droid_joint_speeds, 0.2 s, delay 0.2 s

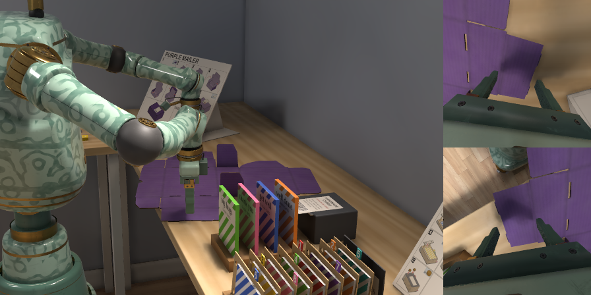R joints 69 49 -84 114 98 -97 105, 406 -197 42, 1 6 -100, 18 98 6, 78. L joints 71 48 -80 91 105 -95 60, 494 271 42, -1 -6 -100, 19 98 -6, 78. Torso joints 362. Base. Camera 161 -1581 647, 22 92 -31, 97 -23 1

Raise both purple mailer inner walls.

[-0.01, -0.01, 0.00, -0.01, -0.01, 0.01, -0.01, 0.29, -0.01, -0.01, 0.00, -0.02, -0.01, 0.01, -0.02, 0.29, 0.000, 0.000, 0.000, 0.00]
